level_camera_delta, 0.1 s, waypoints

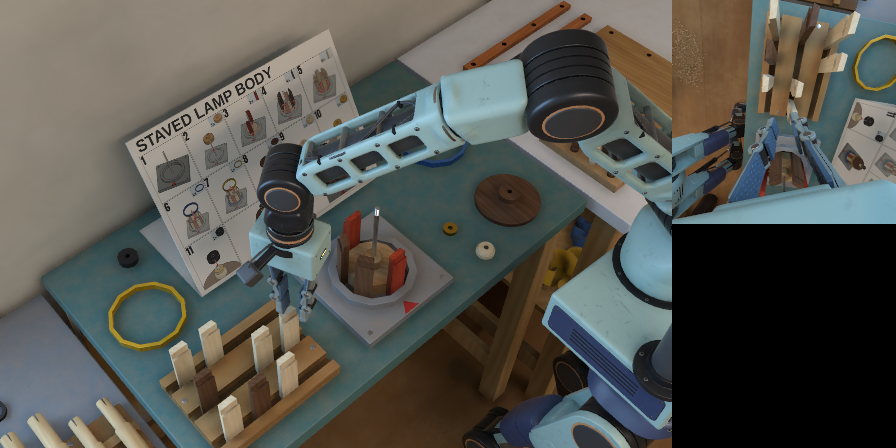R -51 1066 690, 0 100 0, -92 0 40, 24. Base. Camera 2028, 1 78 62, 100 -1 0

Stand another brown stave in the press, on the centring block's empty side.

R460506423500537501500
